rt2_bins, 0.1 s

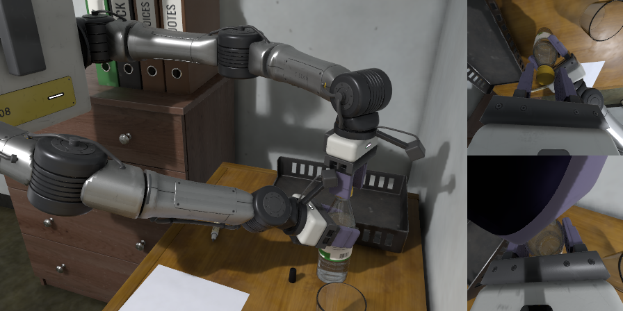R 712 200 122, 62 67 -40, 74 -68 0, 57. L 711 197 219, 0 -1 -100, -14 -99 1, 38. Base. Camera 887 -439 602, -49 74 -46, 84 55 -1

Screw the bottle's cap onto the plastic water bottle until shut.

0 128 128 128 128 128 128 114 128 128 128 128 128 128 111 128 128 128
